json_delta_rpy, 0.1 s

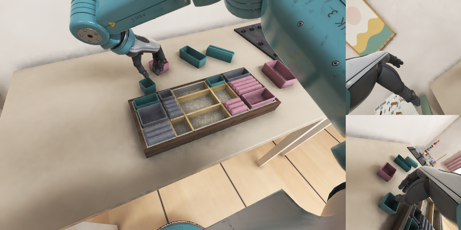R 599 -114 70, 2 -7 -100, 26 -96 7, 18, tips 15 31 125, 21 63 126, 4 63 125. L 460 302 377, 57 0 -82, -82 1 -57, 96, tips 15 12 123, 21 -106 124, 4 -106 125. Base. Head -22 54. Camera 198 -27 393, 55 -22 -81, -37 -93 0

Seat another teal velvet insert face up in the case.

{"right": {"position": {"x": 0.1, "y": -0.1, "z": -7.7}, "grip": 0.06, "index": {"index_x": 0.0, "index_y": -1.7, "index_z": 0.1}, "middle": {"middle_x": 0.0, "middle_y": -1.3, "middle_z": -0.7}}}
